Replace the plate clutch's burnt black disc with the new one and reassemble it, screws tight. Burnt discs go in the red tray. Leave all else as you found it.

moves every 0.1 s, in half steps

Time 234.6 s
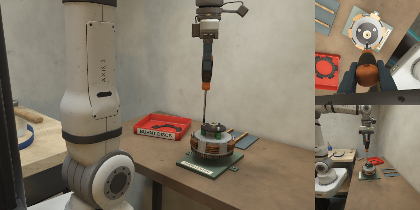C516 R536526440502600500498500400031e473469371

R502500499500370500500
R504500498500370500500
R504500498500372500500
R504498498500372500500
R502498499500370500500
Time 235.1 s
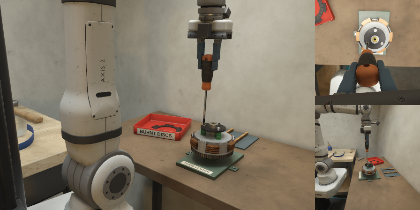C516 R536526439501600501589500454031e473469371

R503500501500370500500
R503500501502370499500
R504500503502370499500
R501498502500370500500
R501498502500372500500
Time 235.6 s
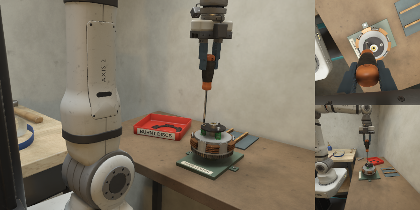C516 R537526440499600502581500559031e474469371

R502500504500380500500
R501500502500420500500
R498500501500464500500
hold
hold
